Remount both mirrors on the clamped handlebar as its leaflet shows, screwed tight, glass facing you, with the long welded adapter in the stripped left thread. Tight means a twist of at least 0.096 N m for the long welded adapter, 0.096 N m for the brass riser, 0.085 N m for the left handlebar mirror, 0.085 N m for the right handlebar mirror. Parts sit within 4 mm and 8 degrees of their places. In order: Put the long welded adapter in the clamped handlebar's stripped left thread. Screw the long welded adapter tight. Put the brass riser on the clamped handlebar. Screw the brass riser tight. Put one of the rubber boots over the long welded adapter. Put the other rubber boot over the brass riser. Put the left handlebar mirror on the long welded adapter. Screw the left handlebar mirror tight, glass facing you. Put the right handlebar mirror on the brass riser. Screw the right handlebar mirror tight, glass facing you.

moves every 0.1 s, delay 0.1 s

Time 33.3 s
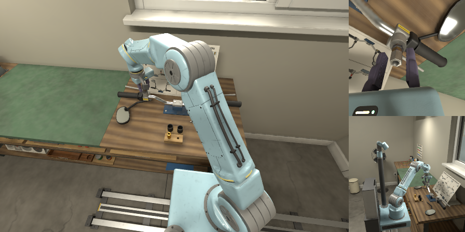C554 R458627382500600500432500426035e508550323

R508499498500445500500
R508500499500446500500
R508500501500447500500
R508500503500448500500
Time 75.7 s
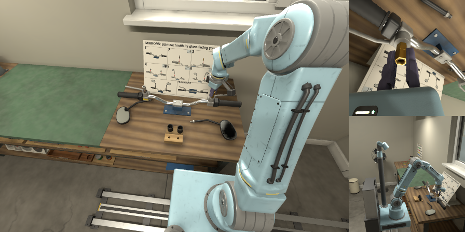C554 R546627373500600501421500438017e550527306

R499500503499555501500
R499500503499556501500
R500500503499557501500
R501500502499557501500
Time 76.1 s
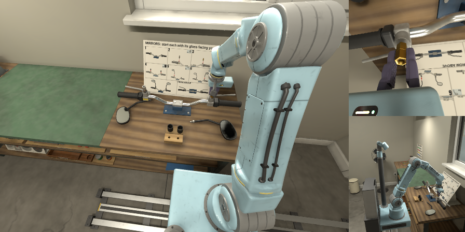C554 R545627374500600501404500529017e541528307

R501500502499557501500
R501500501499557502500
R502500501500557502500
R502500500500557502500
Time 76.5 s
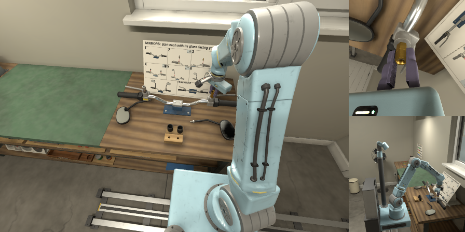C554 R547627376501600501451500587017e536529308

R502500500500558502500
R502500499500557502500
R501500498500557502500
R501500498500557502500
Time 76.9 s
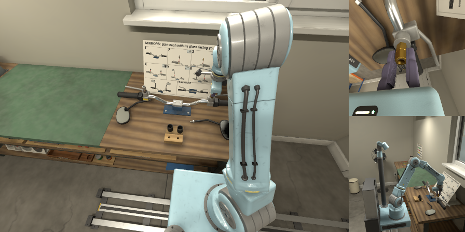C554 R548627376501600500535499594017e529531309

R500500497500557502500
R500500497500557501500
R499500498500546501500e479508502
R498500499500524501500
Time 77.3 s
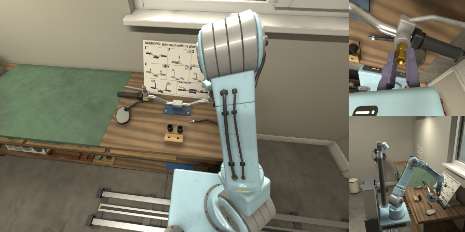C554 R550627374500600500597499526017e518535310

hold
R498500501
hold
R498500501500499501518
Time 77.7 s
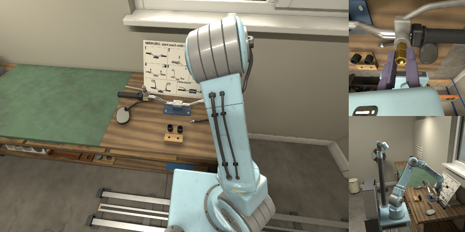C554 R550627374500600500599500513017e517535310

hold
hold
hold
hold
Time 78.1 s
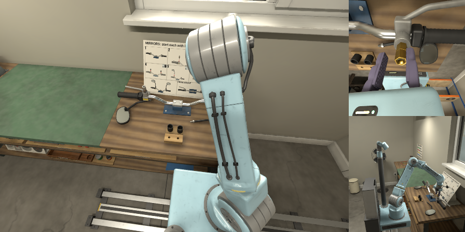C554 R550627374500600500599500513035e517535310

hold
R500500502500488501500
R503500506501465500500
R503500509501448500500
R499500508500443500500
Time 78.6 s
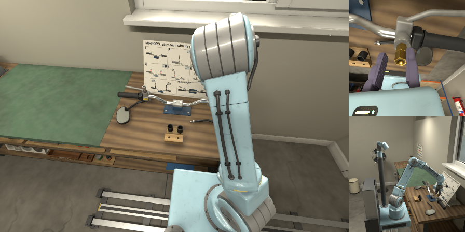C554 R550627375500600501593500536035e521534311

R495500506500443500500
R493500504501443500500
R492500502501443500500
R491500500501443499500
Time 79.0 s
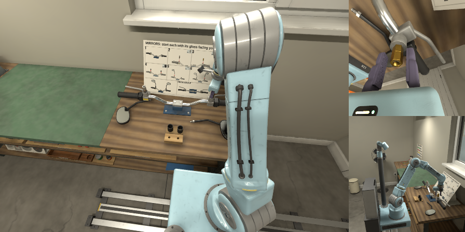C554 R549627378499600500533500595035e530532311

R491500499500443499500
R492499497500443499500
R494500495500444500500
R494500493500444500500
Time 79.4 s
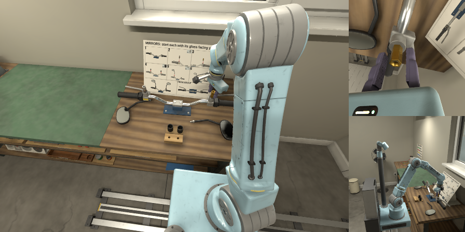C554 R545627377500600500448500586035e536530310

R496500493501443500500
R497500492501443500500
R499500491500443500500
R501500491500445499500
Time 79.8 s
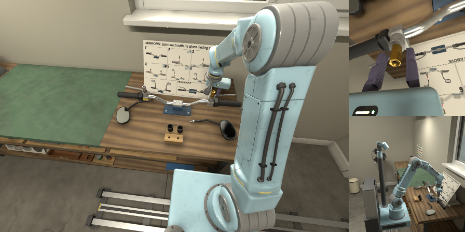C554 R543627374499600501401499516035e543528307

R503500492501445499500
R504500493501445500500
R505500494500446500500
R507500495500447500500
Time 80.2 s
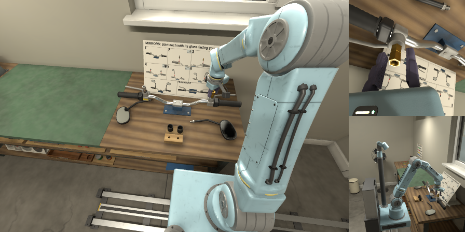C554 R544627371500600501422500437035e549527305

R508500496500448500500
R508500498501448500500
R507500500501449500500
R506500504500448500500
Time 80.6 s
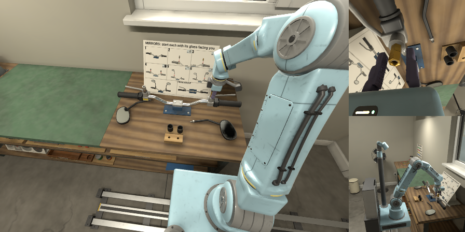C554 R547627369499600501502501400035e557527304

R504500508500447500500
R502500507500462500500
R501500503500484500500
hold
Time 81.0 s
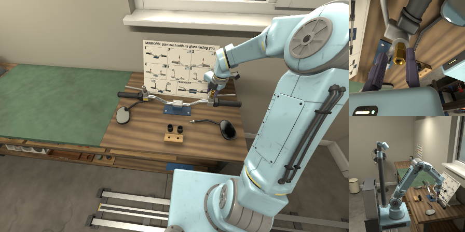C554 R549627371499600500559500419035e562528306

hold
R500500500500501500465
hold
hold
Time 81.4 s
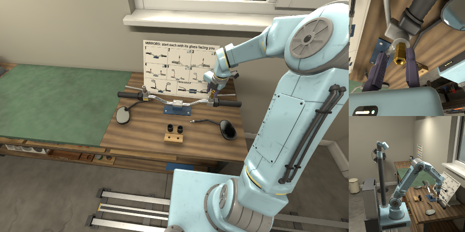C554 R549627372499600500561501421035e562529306

hold
hold
hold
R501500499500501500500
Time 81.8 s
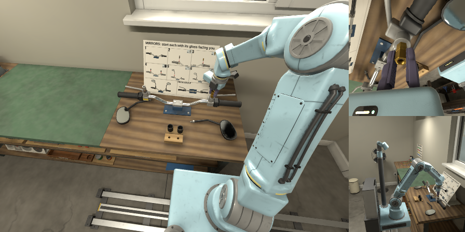C554 R549627372499600500561501421017e562529306

R499500498500516500500
R498500498500538500500
R496500499500550500500
R496500499500553500500
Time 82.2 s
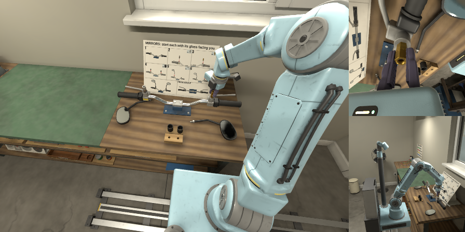C554 R548627372499600500537501407017e560528306

R496500500500554500500
R496500500500554500500
R496500501499554501500
R497500502499555501500
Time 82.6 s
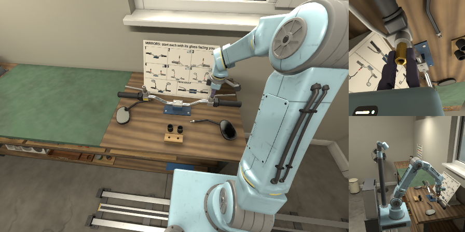C554 R546627372500600501458501409017e553527306

R497500502500556501500
R498500502500556501500
R498500503499555501500
R499500503499556501500e483503503
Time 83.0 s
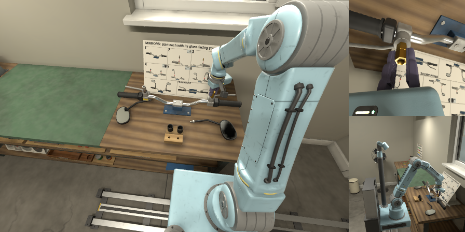C554 R545627373500600501404500471017e547528306

R500500503499556501500
R500500502499557501500
R501500502499556501500
R501500502499556502500
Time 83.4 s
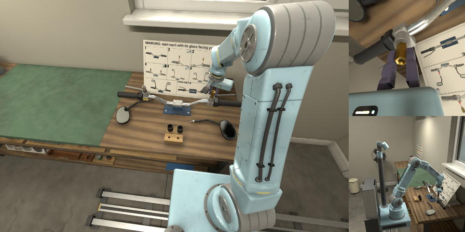C554 R546627375501600501422500562017e538529308

R502500501499556502500
R502500500500557502500
R502500500500556502500
R502501499500556502500
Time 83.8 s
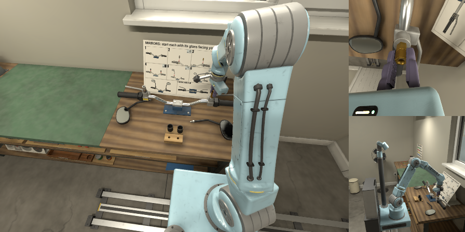C554 R547627376501600501485500599017e533530309

R502501499500556502500
R501501498500556502500
R501501498500553501500
R500501498500544501500
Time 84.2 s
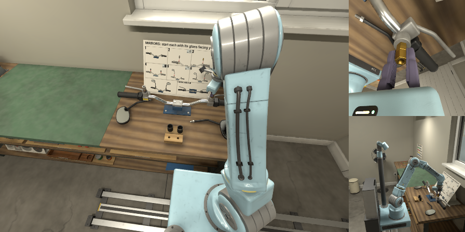C554 R549627375500600500564500576017e526532310

R499501498500535501500
R499501499500528501500
R499501499500519501500
R498501499500510501500
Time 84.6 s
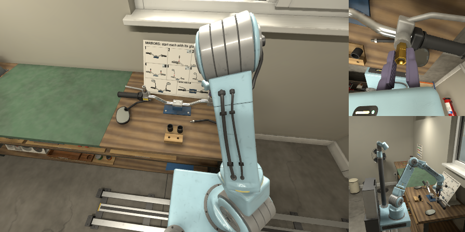C554 R550627374500600501596500528018e520534310

hold
hold
R498501499499501501512
hold
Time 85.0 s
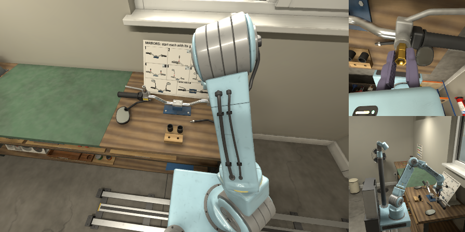C554 R550627374500600501597500524018e520534310

hold
R498501499500500500500
R499499499
R500496500
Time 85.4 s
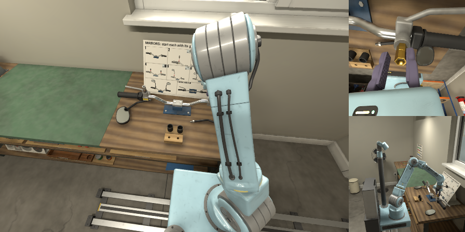C554 R550627374500600501597500522030e520534310

R501489500
R501480500
R498478498500497500500
R491482496500491500500
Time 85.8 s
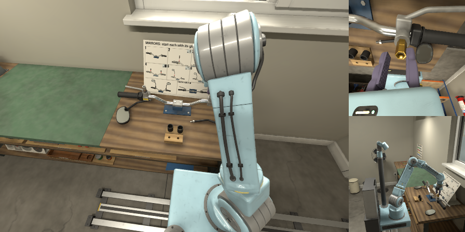C554 R550621374500600501597500523030e521532307

R481489492500482500509
R469497486500471500500
R459502482500462500500
R454506479500457500500
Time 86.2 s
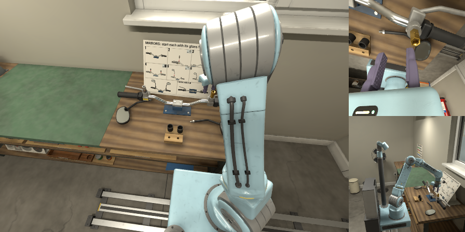C554 R539617370499600501584500554039e522527298

R453511478500455500500
R453515479500455500500
R452520479500454499500
R454524478500455499500
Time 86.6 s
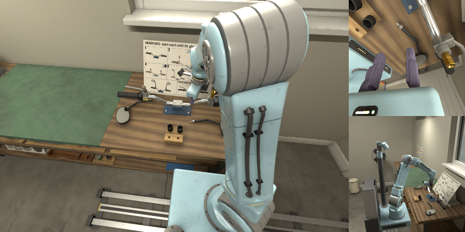C554 R518623361499600500530500596039e520525293

R455527477500456500500
R456528476500457500500
R461527478500462500500
R469528482500469500500
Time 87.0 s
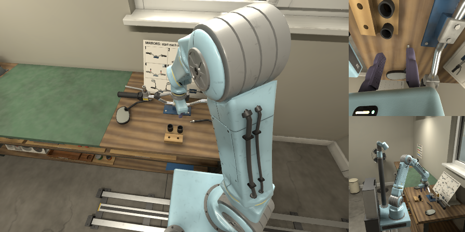C554 R501633352500600500471500596039e516527293

R479525488500478501500
R488518493500488501500
R496510497500495500500
R499504499
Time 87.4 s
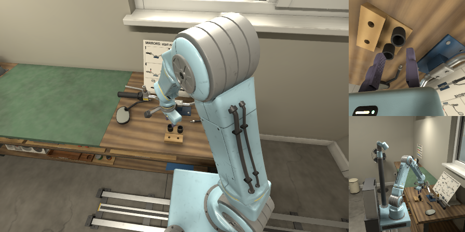C554 R491643347499600500440499580039e511530297

R500501500
hold
hold
R500504500
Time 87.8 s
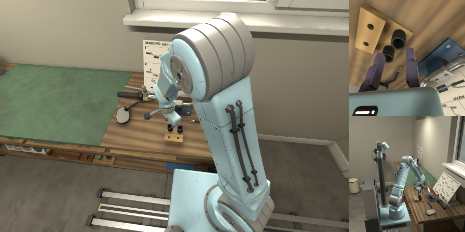C554 R491645346500600500439500579039e511530298

R500509501500501500500
R500517502
R500522501
R500522500
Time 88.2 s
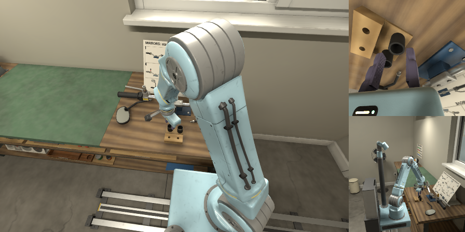C554 R491650347500600500440500580039e509532300

R500520499
R501514499
R502507499
R501502498
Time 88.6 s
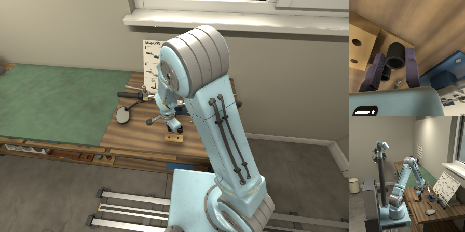C554 R491657346500600500440500580039e506537305

hold
hold
R500500500500501500489
hold
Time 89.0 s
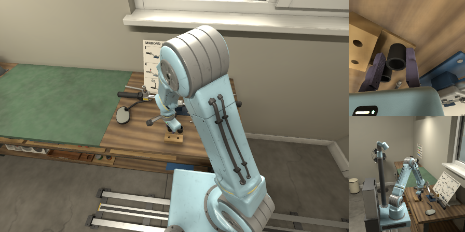C554 R491658346500600500440499580038e506537305

hold
hold
hold
hold
R500497500
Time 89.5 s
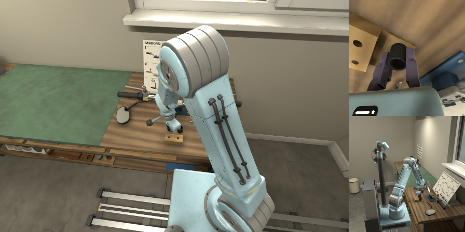C554 R491658346500600500440500580028e506537305

R500493500
R500488500
R500484501
R498478504
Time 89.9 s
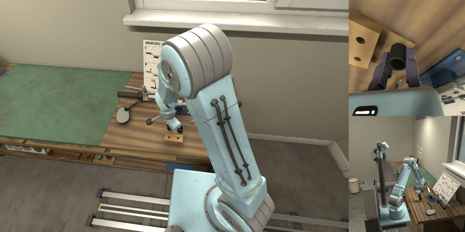C554 R491655346500600500440500580028e507535304

R494473507
R489468513
R485464520
R482461524
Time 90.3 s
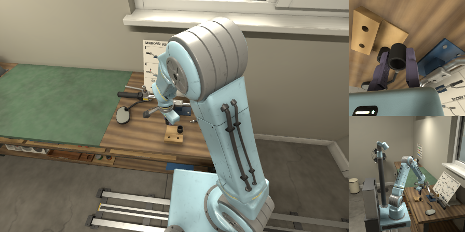C554 R488643349500600500440499580028e510531298

R481460525
R481461526
R480462527
R478467529
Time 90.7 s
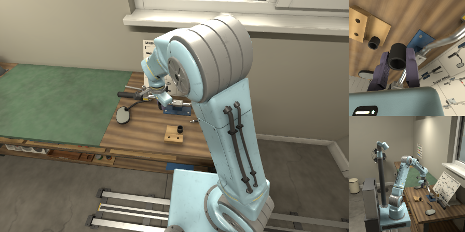C554 R480625360500600500440500580028e510531297

R476473532500499500500
R473481535
R471489537
R474497535
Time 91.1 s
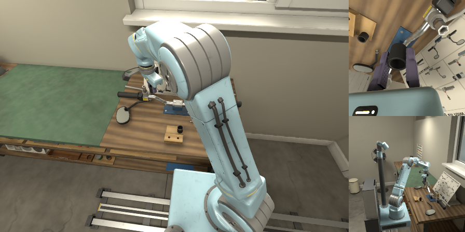C554 R469612376500600500440500580028e503540308

R478501530
R484502522
R490502513
R496501506
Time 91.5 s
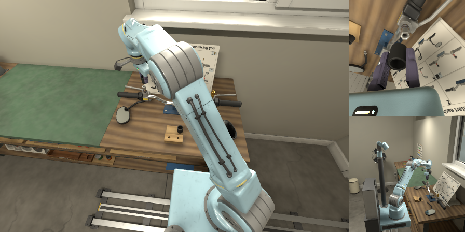C554 R460612388500600500440500580028e498550316

hold
hold
hold
R498505499
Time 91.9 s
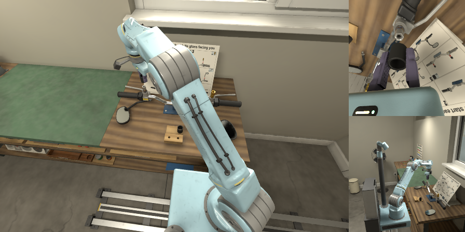C554 R460612389500600500440500580028e498551317

R497511498
R496517498
R497519498
R498518498
